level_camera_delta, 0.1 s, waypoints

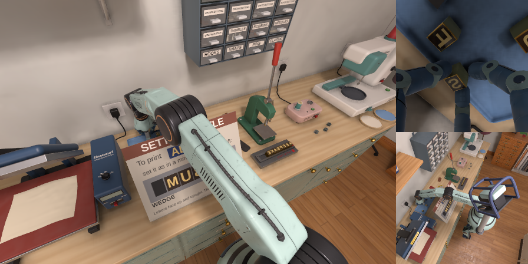R -255 683 610, -5 99 15, -67 8 -74, 23, tips 0 -21 147, 14 8 146, -17 11 147. Base. Head -25 47. Camera 1570, 0 74 68, 100 0 0

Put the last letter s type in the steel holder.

R500500500500500500486t500508497i495497497m509494496 B500500500 E498499
